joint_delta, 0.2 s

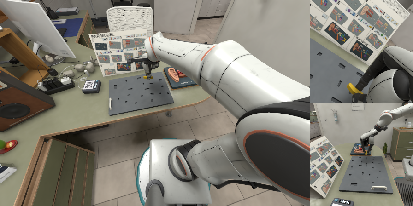R joints -23 -10 119 -22 39 9, 542 201 140, 2 2 -100, 98 20 3, 0, tips 21 51 177, 23 79 178, 9 64 89, -14 60 79, -31 60 72. Torso joints 297. Camera 12 157 602, 56 0 -83, 0 -100 0

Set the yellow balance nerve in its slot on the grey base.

R573506495575487384500t501513496i502487496m500500500r500500499l501499500
